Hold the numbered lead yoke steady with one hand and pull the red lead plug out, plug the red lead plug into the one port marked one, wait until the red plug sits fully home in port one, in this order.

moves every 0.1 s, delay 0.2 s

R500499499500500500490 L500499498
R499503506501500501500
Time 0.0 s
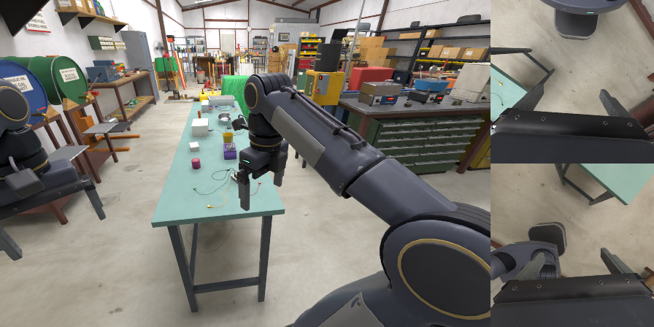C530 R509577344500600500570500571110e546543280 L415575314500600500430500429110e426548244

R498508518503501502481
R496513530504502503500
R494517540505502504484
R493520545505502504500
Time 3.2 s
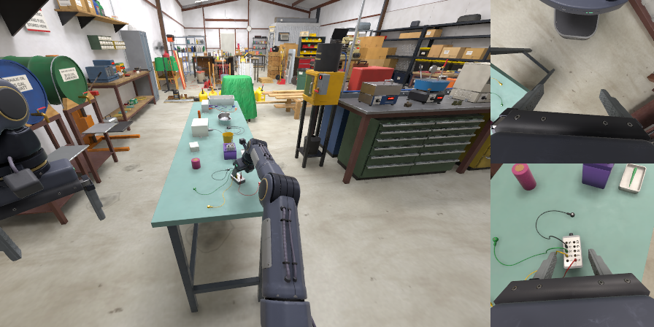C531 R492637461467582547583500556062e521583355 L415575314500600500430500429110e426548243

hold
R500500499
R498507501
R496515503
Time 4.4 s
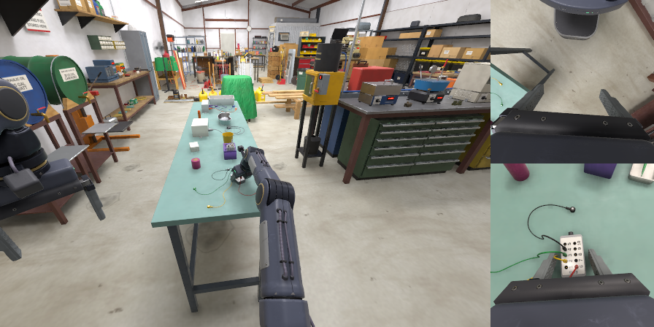C531 R490647463467582547583500556062e519590358 L415575314500600500430500429110e426548243

R500498499500500500460
R500499499500500500460
R500499498
R500499498500500500460
R500498498501500500490
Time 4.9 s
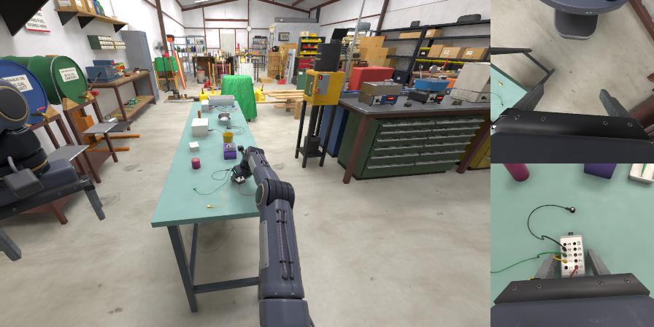C531 R490647463467582547583500557046e519590358 L415575314500600500430500429110e426548243

R500498498501500500490
R500498499500500500490
R500499499
hold
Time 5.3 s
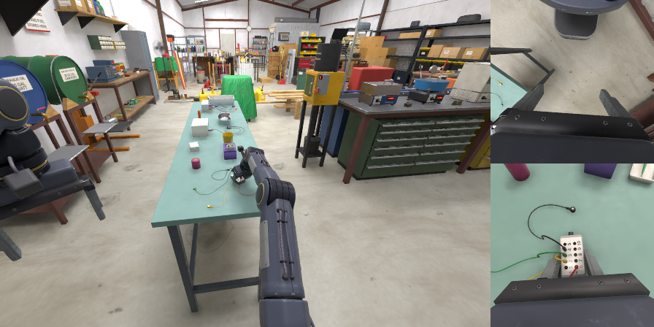C531 R490647463467582547583500557044e519590358 L415575314500600500430500429110e426548243

hold
hold
hold
R498498491500506500500 L505506498502496497484
R496498483500511500500 L509514499503493494469
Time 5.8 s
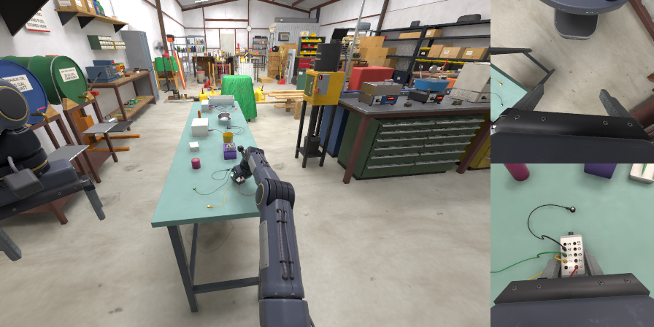C531 R490647463467582547583500557044e519590358 L415575314500600500430500429110e426548243

R494498476501514499500 L513518501504490492500
R494499474500517499500 L517521506505487491460
R494499473500517500500 L520522509506486490460
R495499474500517500500 L521521512506487489460
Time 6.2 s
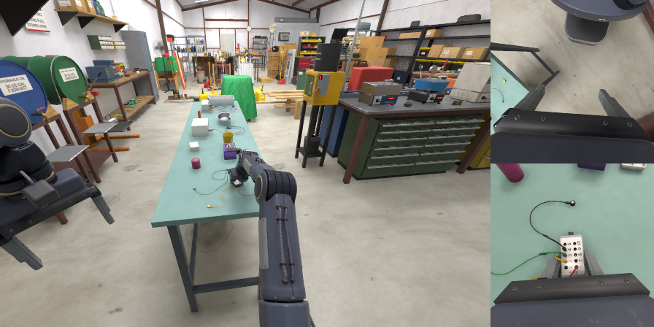C531 R487647455479582553593500538044e516575350 L421583316511599506442511419092e425546237

R495499474500517500500 L521519514506487489471
R494499473500517500500 L520518515506486489470
R494499473500517500500 L520517515506486490500
R494499473500518500500 L520517516506486490483
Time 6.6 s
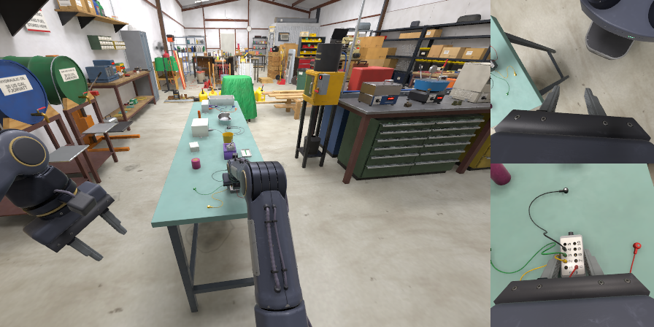C531 R485647445491582557599500516044e509567343 L429591321523596516460525412041e424545234

R494499473500518500500 L520517518506486489500
R494499473500517499500 L519516518506486489500
R494499472499517499500 L520516519506486489500
R495499473500517500500e474498482 L520515518506486490500
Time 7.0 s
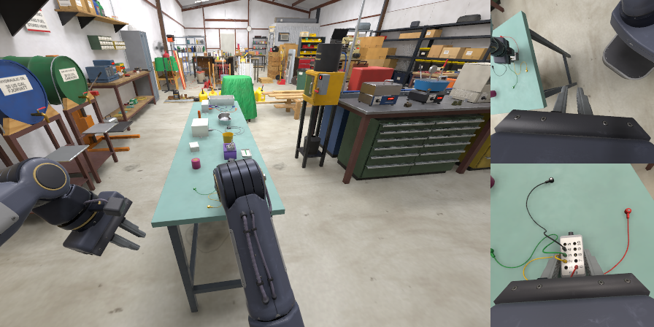C531 R483647433506582557599500489044e496561334 L438599329533590530485536408017e424545233

R495499475500516500500 L520515520506486490500
R496499478500514500511 L519515520506486489500
R497499487500508500500 L519515520506486489500
L519514520506486490500
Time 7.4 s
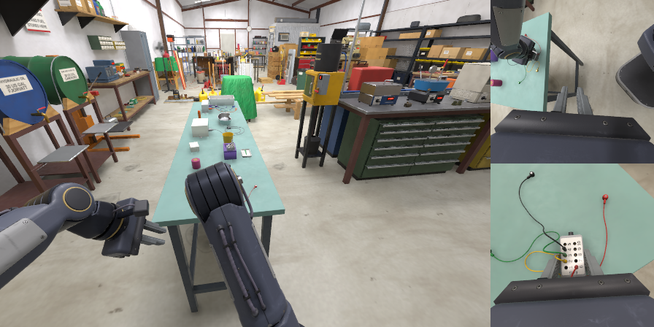C531 R480647422521582553593500463044e482559324 L448607339539579546515544412017e425545235

L519513521506487490500
R500500499499500500500 L518514522506486489500
R500500499494500502500 L516513521506486490500
R500500499489500504500 L517513521506486490500
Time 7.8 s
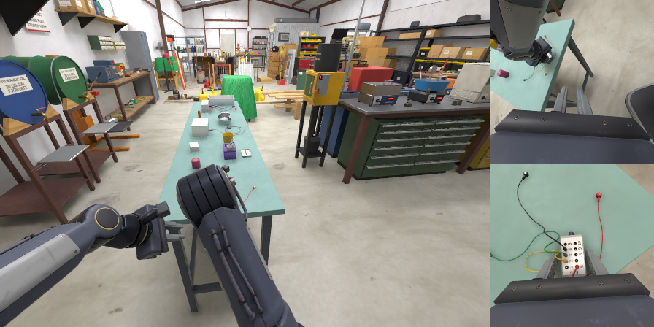C531 R480647421522582553592500461055e481559323 L456613349540569561540547421017e426546240

R501500500487500505500 L518512522506486489500
R500500499485500506500 L517513522506486489500
R500500499485500507500 L515512522506486490500
R500500499485500507500 L515512522506486490500
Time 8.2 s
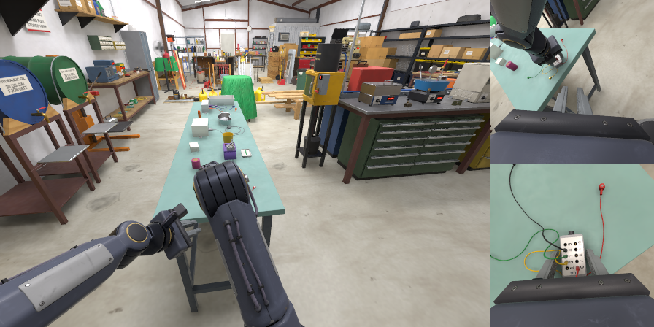C531 R480648421516592536592499461055e489561331 L463619359535557574563544436017e427550247

R500500498485500506500 L514512523506486489500
R500500498485500506500 L513512523506486489500
R500500499485500507500 L513511523506486490500
R500500499484500507500 L514511524506486490500
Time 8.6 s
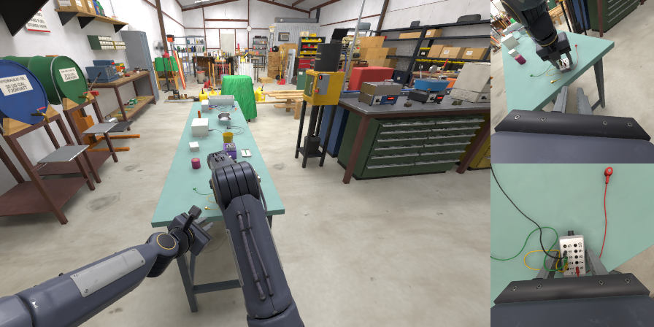C531 R480648421508598517592499461055e493565337 L469625368528547584579538452017e426556256

R500500499485500506500 L513511523506486490500
R500499499487500505460 L511511523506486489500
R501498498492500503460 L511511524507486489500
R501499498498500501460 L510511525506486490500
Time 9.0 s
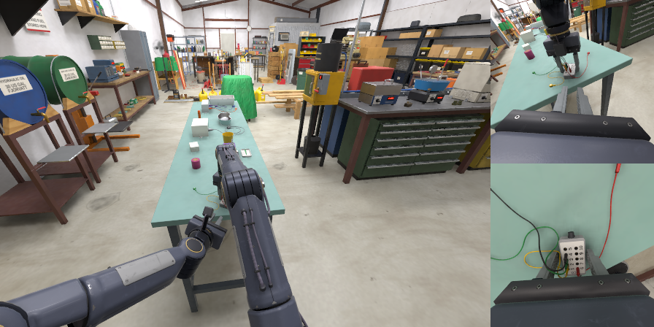C531 R480648421497600491592500461055e497578349 L475631381513535593594526477017e427570272

L509509525506487490500
R500499498500500500460 L507509525506487490500
R500499499500500500490 L505509525506487490500
R500499499500500500490 L503507524505488491500
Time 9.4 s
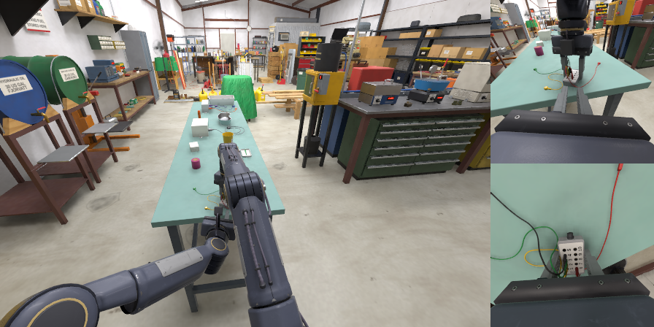C531 R480648421496599489592500462044e498579350 L479635391500527596599513496017e433581280

R500501498500500500490 L501506523504491493500
R500503497 L500505520503495497500
L500503513
hold
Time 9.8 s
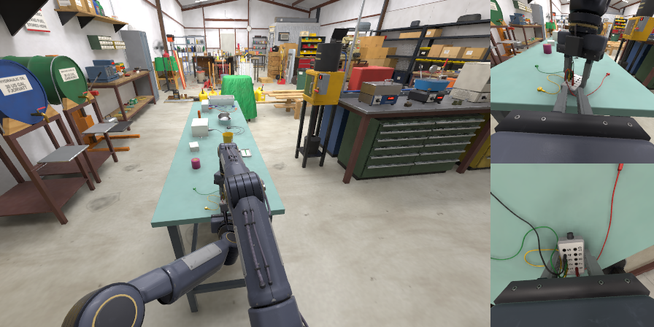C531 R480648420496599489592500462044e498579350 L480639402487522597599501513017e442593287

L500498499
L500498498500500499500
hold
L500499499
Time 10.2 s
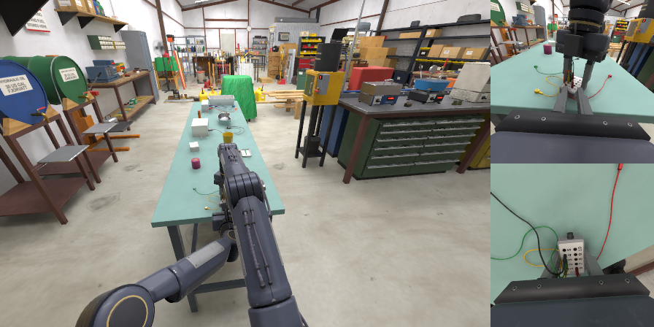C531 R480648420496599489592499462044e498579350 L480640404487521597599500514017e445597289

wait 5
L500498498
hold
hold
hold
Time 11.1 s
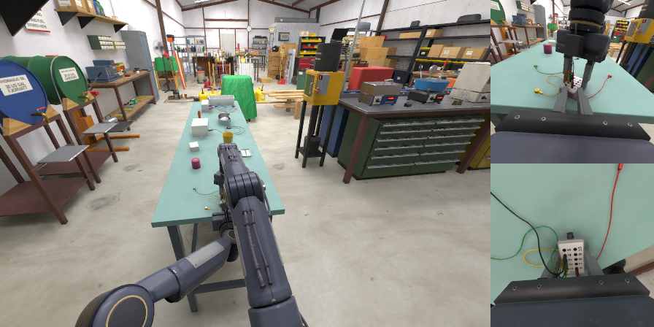C531 R480648420496599489592499462044e498579350 L480639404487521597599500514017e445597289

L496499501
L492500504
L491501506
L494501507
L497501508501501501500
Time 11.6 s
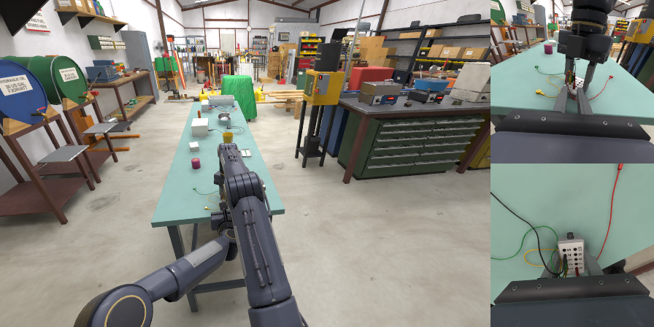C531 R480648420496599489592499462044e498579350 L478640406487521597599500514017e444598289

L500500508
L503501509500500500500
L505501509
L505500507
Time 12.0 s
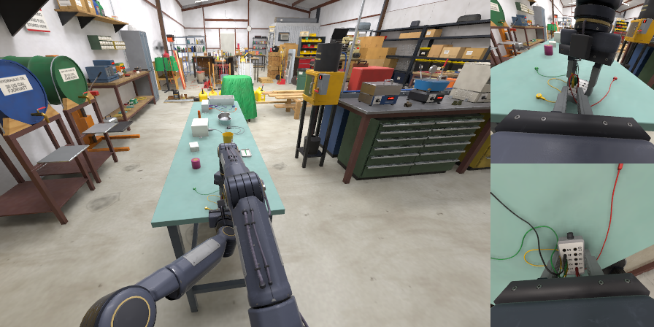C531 R480648420496599489592499462044e498579350 L477641410487521597599501513017e447602290

L503500506
L502501505
L501501504
L500499502
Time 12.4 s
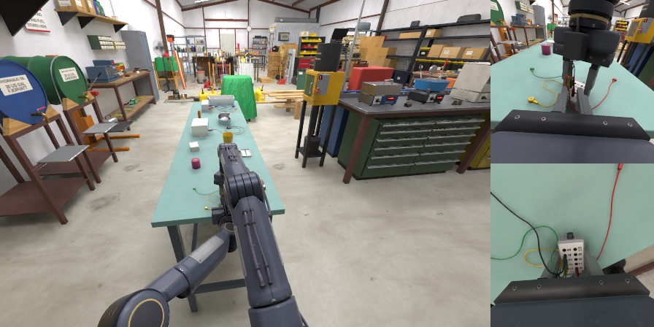C531 R480648420496599489592499462044e498579350 L478641414487521597599500513017e450605291

hold
hold
L500499498500500500483
hold
hold
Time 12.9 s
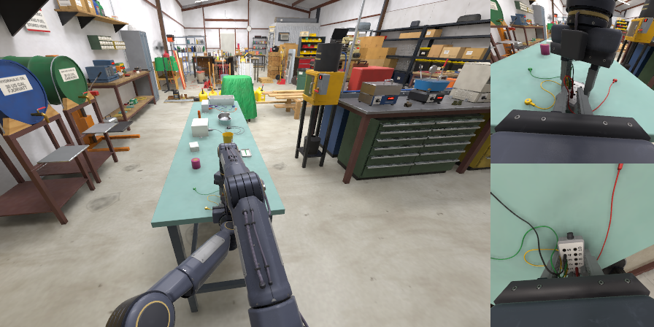C531 R480648420496599489592499462044e498579350 L479642415487521597599501513017e451607291

hold
hold
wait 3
L500497499
L500496499
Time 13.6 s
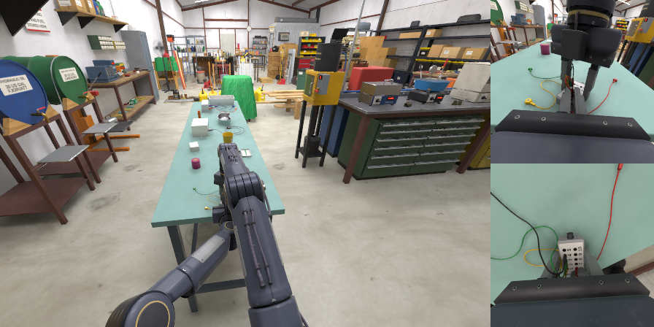C531 R480648420496599489592499462044e498579350 L479642415487521597599501513005e451607291

L500493499
L500491499
L500490499
L500490498
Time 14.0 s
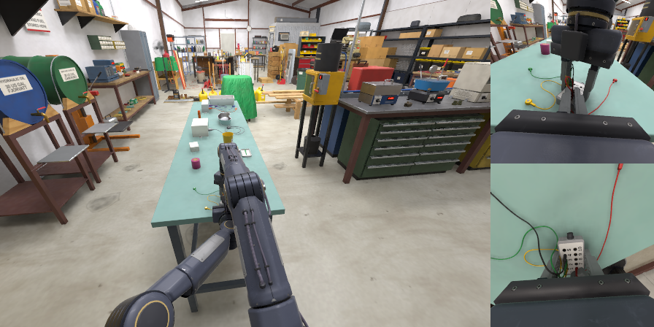C531 R480648420496599489592499462044e498579350 L479641415487522597599501513005e451607291

L500494498
L500494498
L500496499
hold
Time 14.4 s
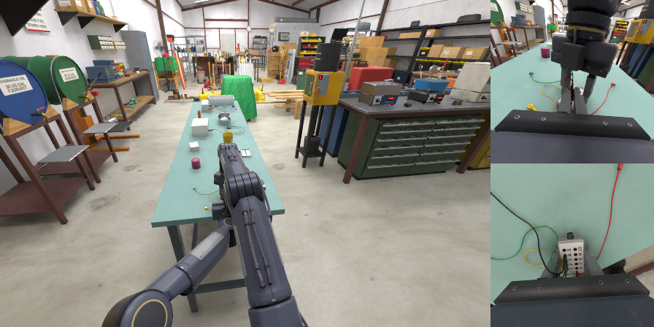C531 R480648420496599489592499462044e498579350 L479637415487521597599500513005e451605291

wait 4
L500499498
hold
L496499500
L491499502
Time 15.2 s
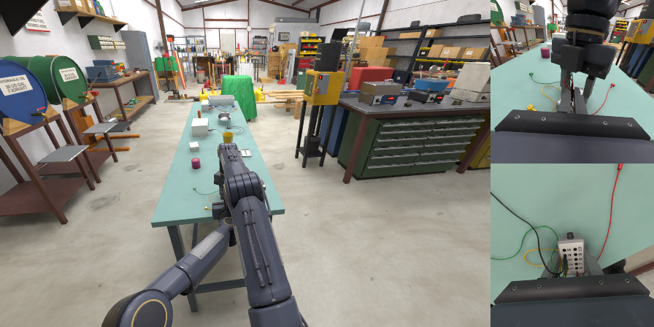C531 R480648420496599489592499462044e498579350 L479637415487521597599500513005e451605291

L490500502
L491502501
L494504501
L497504500
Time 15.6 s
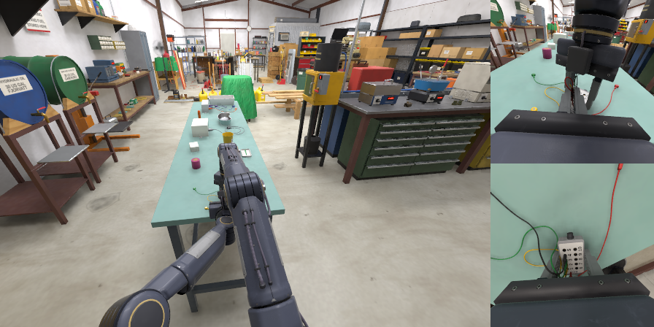C531 R480648420496599489592499462044e498579350 L475637416487521597599501513005e450605291

L499503499
hold
hold
hold
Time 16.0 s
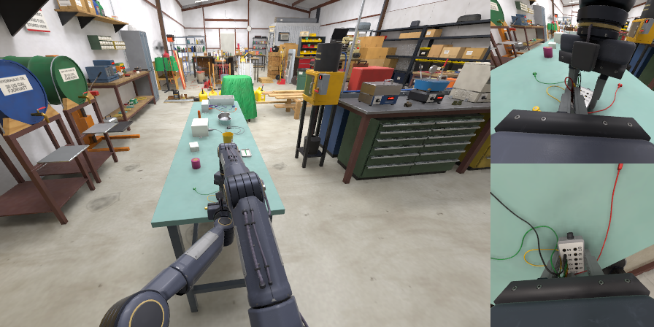C531 R480648420496599489592499462044e498579350 L474639417487521597599500513005e449607291

L501500498
L501501498
L501502498
L500502499
L500502499
hold
